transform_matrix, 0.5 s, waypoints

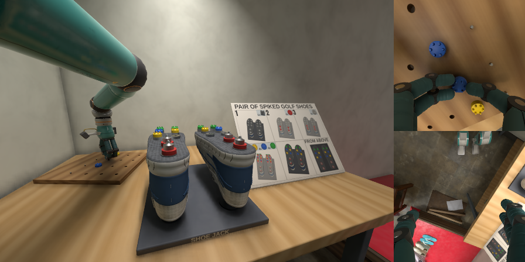R 412 -151 347, 0 0 -100, 1 100 0, 126, tips 0 -75 146, 12 74 147, -12 74 147. L 274 735 28, 0 -1 -100, -18 98 -1, 15, tips 0 18 129, 12 -15 131, -12 -14 130. Base. Head 46 11. Camera 171 67 257, 68 70 -19, 72 -70 0
right matrix: -1.000 0.006 -0.001 0.412 0.006 1.000 0.002 -0.151 0.001 0.002 -1.000 0.347; gripper: 0.126; thumb: 0.000 -0.075 0.146; index: 0.012 0.074 0.147; middle: -0.012 0.074 0.147
left matrix: -0.984 -0.177 -0.004 0.274 -0.177 0.984 -0.008 0.735 0.006 -0.007 -1.000 0.028; gripper: 0.015; thumb: 0.000 0.018 0.129; index: 0.012 -0.015 0.131; middle: -0.012 -0.014 0.130
base: 0.000 0.000 0.000
head: 0.798 0.193

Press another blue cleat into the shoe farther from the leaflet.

left matrix: -0.992 -0.128 -0.002 0.289 -0.128 0.992 -0.006 0.681 0.003 -0.006 -1.000 0.094; gripper: 0.000; thumb: 0.000 0.016 0.128; index: 0.012 -0.012 0.129; middle: -0.012 -0.012 0.129
